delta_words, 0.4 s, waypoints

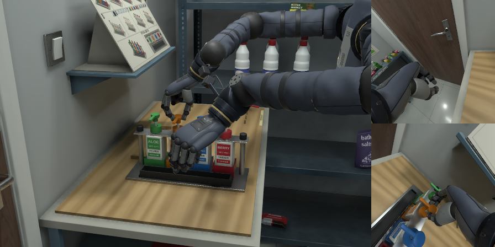R -27 412 1160, 0 100 6, -99 -1 12, 18, tips 15 31 124, 23 62 125, 6 65 124, -10 43 56, -22 42 51. L -14 405 799, -23 97 10, 82 14 55, 0, tips 15 -37 124, 17 -57 126, 6 -44 74, -10 -40 66, -21 -39 60. Base. Camera 610, 0 35 94, 100 1 0

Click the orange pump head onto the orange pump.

R right 1 away 1 tipright 1 open 6t500496500i500504500m500504500r500500500l501499500 L right 15 up 70 away 17 open 1t500500500i500500500m500500500l501500500 B500500500
